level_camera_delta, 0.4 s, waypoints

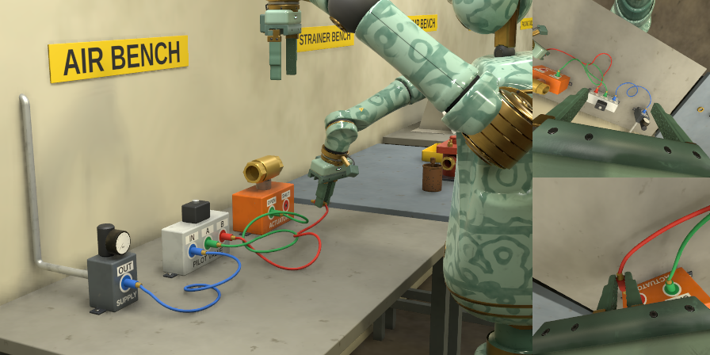R 140 498 1962, -20 95 23, -73 1 -69, 14. L 34 130 1579, 0 100 0, -28 0 -96, 110. Base. Camera 1434, 0 22 98, 100 1 0

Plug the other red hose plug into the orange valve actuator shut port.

R472519525501471501486 L500500500 B500500500
